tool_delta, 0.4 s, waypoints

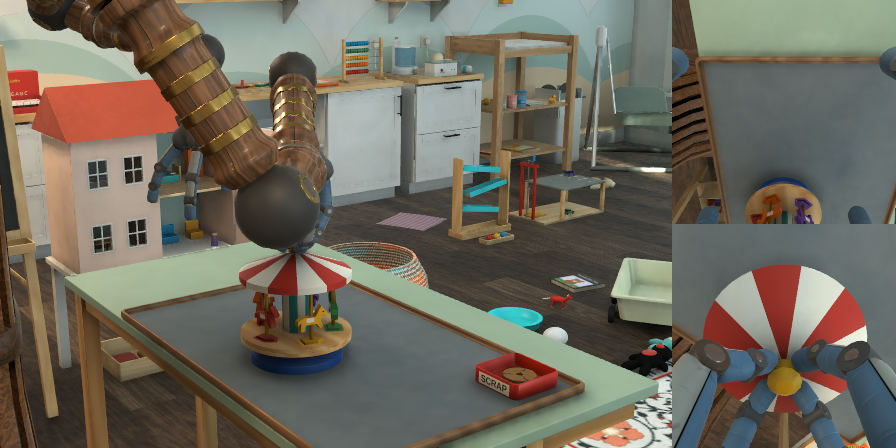R -75 457 1588, -1 100 0, 49 0 -87, 26, tips 0 -22 178, 23 0 178, -1 23 178, -22 -1 177. L -255 445 1849, 0 100 0, 18 0 98, 195, tips 0 117 175, 117 0 175, 0 -117 175, -117 0 175. Camera 679, 0 26 97, 100 1 0

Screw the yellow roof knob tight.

R500500500500501539502t500499500i501500500m500502501r499500500 L500500500500500500500t500500500i500500500m500500500r500500500
